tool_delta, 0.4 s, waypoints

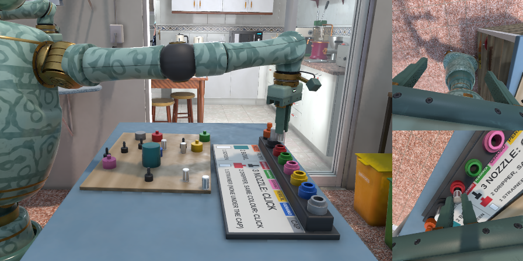R 237 261 877, 0 100 1, -66 0 -75, 16. L -574 154 1344, 0 100 0, 95 0 -32, 110. Base. Camera 384, 0 30 96, 100 -1 0

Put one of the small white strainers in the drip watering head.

R501500518500500500498 L500500500 B500500500
